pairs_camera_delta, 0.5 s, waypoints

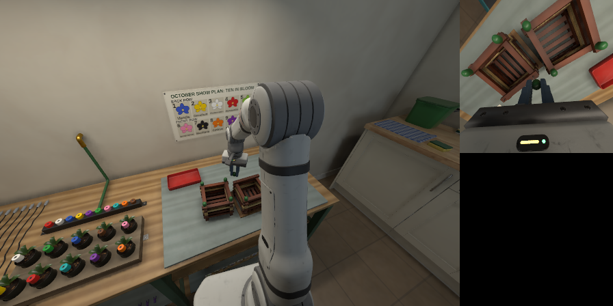R 23 100 754, 0 79 62, -97 -15 19, 16. Camera 726, 0 -79 -62

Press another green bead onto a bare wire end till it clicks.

position x=+8 y=+9 z=+8 rotation rx=+0.0 ry=+0.3 rz=+0.3 grip=-16
